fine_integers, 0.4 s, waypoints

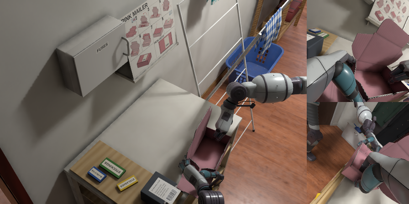R 564 -158 814, 14 2 -99, -15 99 0, 0, tips 22 46 151, 24 71 153, 9 56 77. L 552 47 815, 13 -83 -55, -99 -15 -1, 119, tips 21 26 145, 30 -133 152, 6 -125 155. Base. Camera 249 825 2094, 41 -55 -73, -80 -60 0
56424,-15818,81441,-2178,29917,213,0,2151,4604,15115,2446,7106,15315,919,5607,7748,55162,4669,81527,17554,-15234,9619,11900,2054,2645,14463,3032,-13321,15217,595,-12509,15496,0,0,0

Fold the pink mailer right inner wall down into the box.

56257,-15858,79816,-2369,29899,210,0,2378,5635,14828,2543,6386,15105,912,5563,7954,55184,4492,81446,17598,-15150,9542,11794,2142,2243,14564,3051,-11901,15669,590,-12332,15520,-7,6,-1
